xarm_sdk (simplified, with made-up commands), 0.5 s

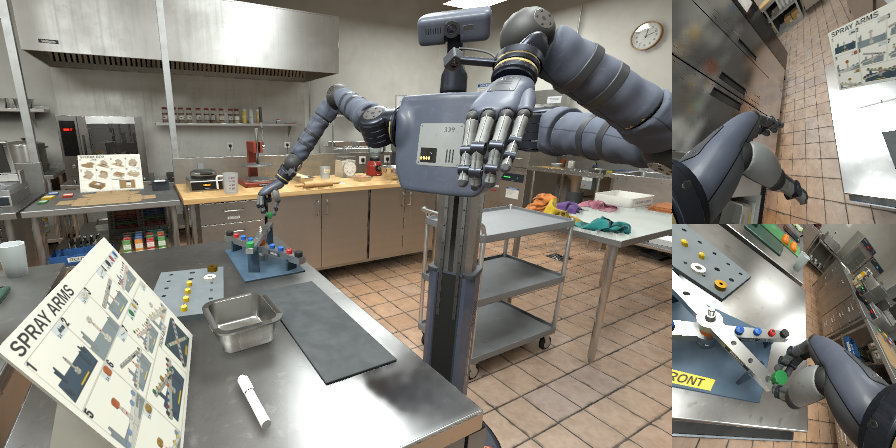R 107 -696 1052, 0 0 -100, 77 -64 0, 16, tips 14 29 124, 24 60 126, 6 60 125, -10 43 56, -22 42 51. L 563 237 1328, 0 0 -100, -100 0 0, 96, tips 15 12 123, 21 -106 124, 4 -106 125, -13 -107 122, -28 -104 102. Base. Camera 1100 383 1392, -77 -58 -26, -60 80 1
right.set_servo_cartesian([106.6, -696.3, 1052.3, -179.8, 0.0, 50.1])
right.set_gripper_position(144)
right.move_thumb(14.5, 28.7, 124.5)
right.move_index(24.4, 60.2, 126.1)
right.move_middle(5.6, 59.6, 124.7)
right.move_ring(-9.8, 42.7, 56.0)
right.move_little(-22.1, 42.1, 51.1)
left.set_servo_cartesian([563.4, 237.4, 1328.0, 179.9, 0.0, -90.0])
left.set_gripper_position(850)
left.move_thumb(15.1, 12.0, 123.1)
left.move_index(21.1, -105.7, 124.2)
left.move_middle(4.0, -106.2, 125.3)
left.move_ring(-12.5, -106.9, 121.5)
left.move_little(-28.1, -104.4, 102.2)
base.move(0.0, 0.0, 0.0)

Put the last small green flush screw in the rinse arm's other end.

right.set_servo_cartesian([111.5, -694.5, 1041.5, -179.8, 0.0, 50.2])
right.set_gripper_position(14)
right.move_thumb(17.1, 47.2, 119.4)
right.move_index(21.7, 47.4, 121.3)
right.move_middle(5.6, 53.6, 121.9)
right.move_ring(-9.9, 42.1, 56.2)
right.move_little(-21.8, 42.2, 51.2)
left.set_servo_cartesian([563.3, 237.3, 1328.1, 180.0, 0.0, -90.0])
base.move(-0.2, 0.0, 0.0)
